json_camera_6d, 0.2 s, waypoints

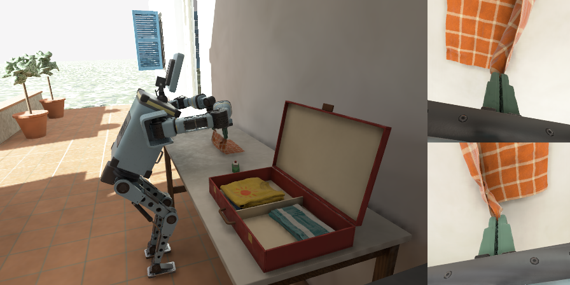R 82 -40 1874, 15 93 34, 93 -25 27, 2. L -2 -113 2102, 14 93 34, -94 24 -26, 2. Base. Camera 1480, -3 -95 -31
{"right": {"position": [0.082, -0.040, 1.874], "rotation": [-0.332, -0.278, 0.901, 0.932, -0.246, 0.267], "gripper": 0.002}, "left": {"position": [-0.002, -0.113, 2.102], "rotation": [0.318, 0.279, -0.906, -0.937, 0.236, -0.256], "gripper": 0.002}, "base": [0.000, 0.000, 0.000]}

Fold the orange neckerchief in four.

{"right": {"position": [0.096, -0.032, 1.884], "rotation": [-0.332, -0.278, 0.901, 0.935, -0.227, 0.274], "gripper": 0.001}, "left": {"position": [0.011, -0.105, 2.111], "rotation": [0.318, 0.279, -0.906, -0.940, 0.218, -0.263], "gripper": 0.000}, "base": [0.000, 0.000, 0.000]}
